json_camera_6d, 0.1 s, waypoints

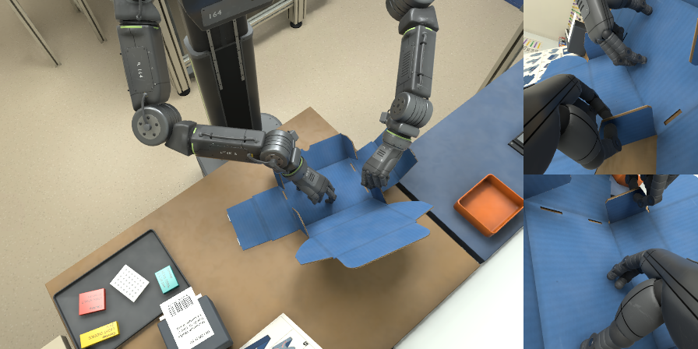R 140 49 1016, 7 48 88, 91 34 -26, 70, tips 12 -4 104, 20 80 105, 5 76 104, -8 34 54, -18 33 49. L 284 29 956, 23 77 60, 86 -45 25, 0, tips 13 -36 90, 15 -47 92, 6 -37 53, -9 -35 48, -18 -35 43. Base. Camera 938, -6 -47 -88
{"right": {"position": [0.140, 0.049, 1.016], "rotation": [0.416, -0.813, 0.408, 0.907, 0.335, -0.255], "gripper": 0.070, "thumb": [0.012, -0.004, 0.104], "index": [0.020, 0.080, 0.105], "middle": [0.005, 0.076, 0.104], "ring": [-0.008, 0.034, 0.054], "little": [-0.018, 0.033, 0.049]}, "left": {"position": [0.284, 0.029, 0.956], "rotation": [-0.461, -0.456, 0.761, 0.858, -0.447, 0.253], "gripper": 0.000, "thumb": [0.013, -0.036, 0.090], "index": [0.015, -0.047, 0.092], "middle": [0.006, -0.037, 0.053], "ring": [-0.009, -0.035, 0.048], "little": [-0.018, -0.035, 0.043]}, "base": [0.000, 0.000, 0.000]}

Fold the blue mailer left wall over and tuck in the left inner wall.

{"right": {"position": [0.138, 0.056, 1.028], "rotation": [0.415, -0.813, 0.407, 0.907, 0.338, -0.249], "gripper": 0.070, "thumb": [0.013, -0.003, 0.105], "index": [0.020, 0.081, 0.105], "middle": [0.005, 0.081, 0.105], "ring": [-0.008, 0.034, 0.054], "little": [-0.018, 0.033, 0.049]}, "left": {"position": [0.270, 0.008, 0.990], "rotation": [-0.434, -0.408, 0.803, 0.868, -0.429, 0.251], "gripper": 0.001, "thumb": [0.018, -0.053, 0.077], "index": [0.020, -0.029, 0.078], "middle": [0.006, -0.037, 0.052], "ring": [-0.009, -0.035, 0.047], "little": [-0.018, -0.034, 0.043]}, "base": [0.000, 0.000, 0.001]}
